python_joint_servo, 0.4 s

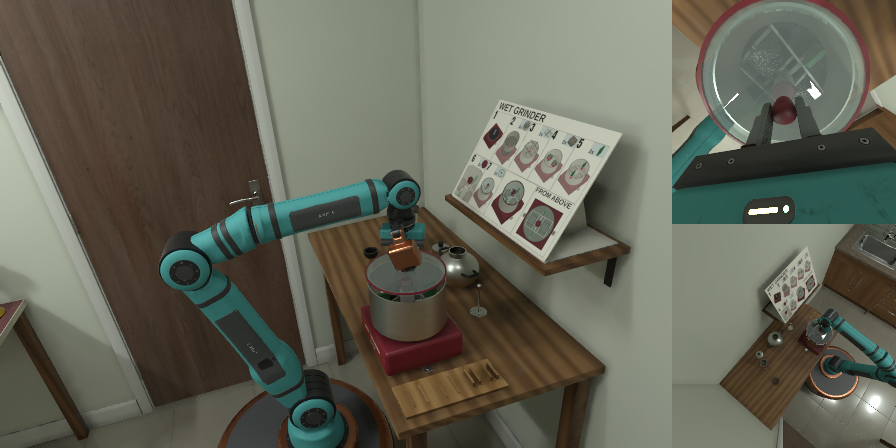R joints -18 -26 113 0 94 116, 367 96 268, 0 0 -100, 99 -14 0, 31. Camera 385 -924 926, -16 88 -45, 99 12 -12
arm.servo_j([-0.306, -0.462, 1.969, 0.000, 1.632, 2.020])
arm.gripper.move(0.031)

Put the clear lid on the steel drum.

arm.servo_j([-0.308, -0.464, 1.991, 0.000, 1.612, 2.022])
arm.gripper.move(0.000)
